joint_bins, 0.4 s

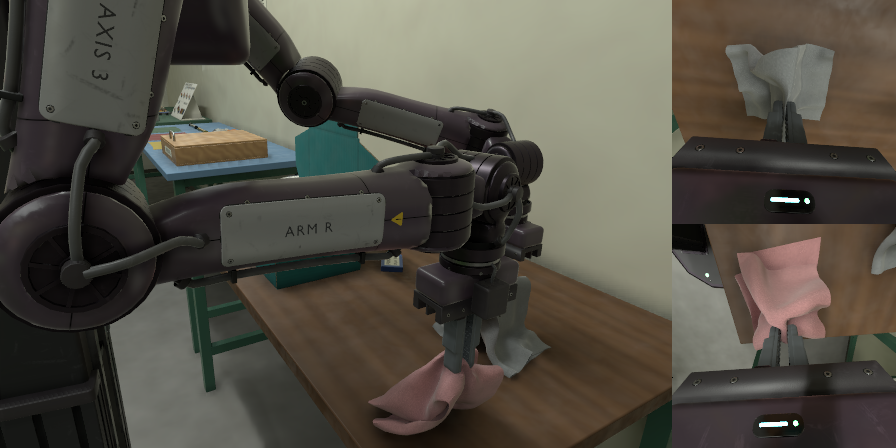R joints -20 2 -6 112 -16 -92 104, 342 -170 121, 0 0 -100, 99 15 0, 9. L joints 39 -5 -33 42 -56 -70 93, 531 -2 98, 0 0 -100, -16 99 0, 4. Torso joints 927. Base. Camera 51 -548 446, 32 89 -33, 94 -34 0

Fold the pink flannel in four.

128 127 129 130 127 126 128 12 129 127 122 119 139 136 120 13 138 128 128 128
